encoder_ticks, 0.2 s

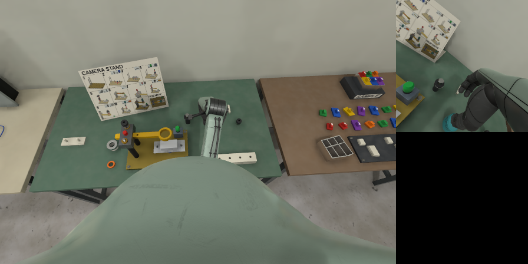R joints 13 9 102 11 -76 -16, 624 -69 157, 0 1 -100, 100 7 0, 56, tips 19 19 149, 30 94 149, 8 94 149, -13 48 79. Torso joints 840. Base. Camera 96 -4 942, 49 -3 -87, -6 -100 0
2196,2154,3207,2170,1183,1864,56,19,19,149,30,94,149,8,94,149,-13,48,79,840,0,0,2048

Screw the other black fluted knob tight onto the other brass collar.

2257,2181,3141,2197,1212,1806,56,19,18,148,30,94,149,8,94,149,-13,48,79,840,0,0,2048
